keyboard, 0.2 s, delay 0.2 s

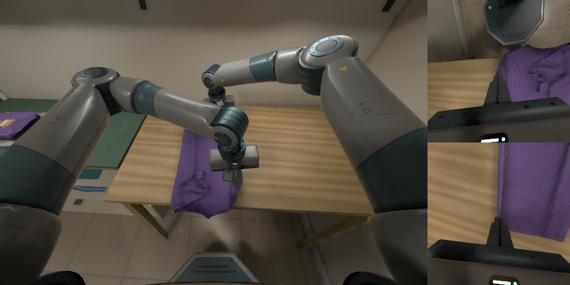R 46 525 558, 17 98 0, -98 17 1, 3. L 78 490 256, 17 98 1, -98 17 0, 3. Base. Head 0 48. Camera 572, 0 75 67, 100 0 0

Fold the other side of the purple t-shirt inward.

R> a11 r3 l2 x1 L> a23 r6 w1 l2 x3
